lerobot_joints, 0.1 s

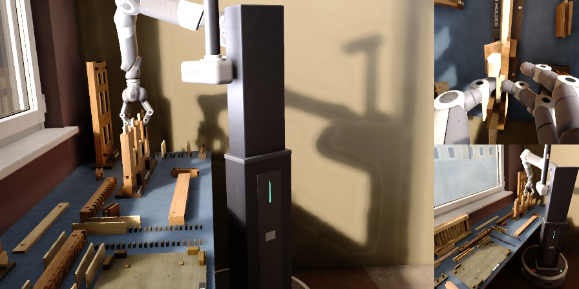R joints -60 65 -50 103 -99 -59 114, 547 196 220, -5 -2 -100, 53 85 -4, 6, tips 0 -29 175, 30 32 178, 0 0 170, -30 32 179. Torso joints 980. Base. Camera -1324 981 529, 82 -53 -21, -55 -83 -4
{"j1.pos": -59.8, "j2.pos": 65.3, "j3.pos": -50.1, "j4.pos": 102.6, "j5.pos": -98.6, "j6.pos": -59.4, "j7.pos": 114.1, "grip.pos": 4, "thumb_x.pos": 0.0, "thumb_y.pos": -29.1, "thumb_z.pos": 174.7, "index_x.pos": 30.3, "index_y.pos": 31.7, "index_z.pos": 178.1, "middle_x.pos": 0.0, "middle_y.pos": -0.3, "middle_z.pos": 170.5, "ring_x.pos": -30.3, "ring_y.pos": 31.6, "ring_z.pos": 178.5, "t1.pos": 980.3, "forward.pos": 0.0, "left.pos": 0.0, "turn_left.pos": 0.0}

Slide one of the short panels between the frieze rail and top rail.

{"j1.pos": -58.5, "j2.pos": 68.0, "j3.pos": -48.0, "j4.pos": 101.6, "j5.pos": -96.7, "j6.pos": -56.9, "j7.pos": 112.0, "grip.pos": 0, "thumb_x.pos": 0.0, "thumb_y.pos": -25.5, "thumb_z.pos": 173.6, "index_x.pos": 30.3, "index_y.pos": 31.8, "index_z.pos": 178.1, "middle_x.pos": 0.0, "middle_y.pos": -2.4, "middle_z.pos": 169.6, "ring_x.pos": -30.3, "ring_y.pos": 31.7, "ring_z.pos": 178.5, "t1.pos": 980.3, "forward.pos": 0.0, "left.pos": 0.0, "turn_left.pos": 0.0}
